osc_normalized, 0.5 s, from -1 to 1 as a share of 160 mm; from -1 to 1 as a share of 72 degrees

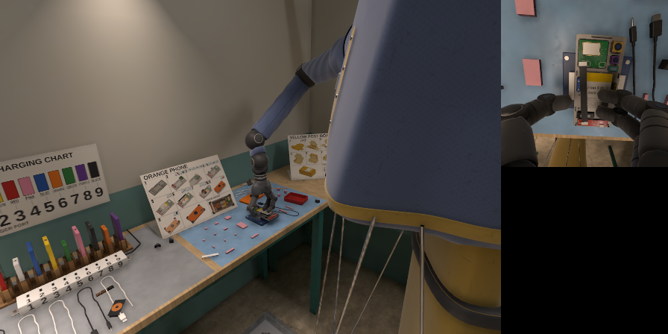R 476 -445 38, -1 0 -100, -48 -88 0, 39, tips 0 -32 159, 15 29 160, -15 30 160. Base. Camera 155 648 676, 30 -89 -33, -95 -30 -5

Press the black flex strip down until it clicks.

[-0.021, -0.064, 0.034, 0.000, 0.000, 0.000, 0.47, 0.000, 0.000, 0.000, 0.000, 0.000, 0.000, 0.000, 0.000, 0.000, 0.000, 0.000, 0.000]
